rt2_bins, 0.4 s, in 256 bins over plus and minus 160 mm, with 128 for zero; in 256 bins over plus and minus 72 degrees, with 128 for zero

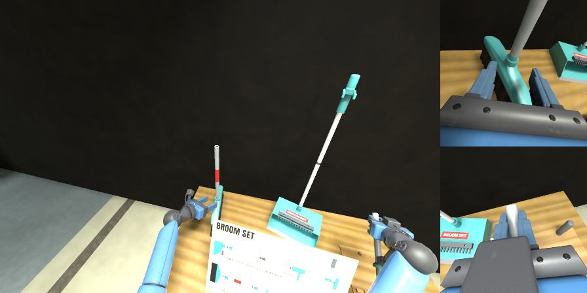R 496 -593 273, 77 -38 -51, -39 -91 9, 17. L 670 51 157, 68 -63 -38, -63 -76 14, 56. Base. Head 0 34. Camera 119 0 876, 82 0 -57, 0 -100 0

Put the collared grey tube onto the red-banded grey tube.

0 162 188 190 128 98 120 254 128 128 128 128 128 128 104 128 128 128 128 128
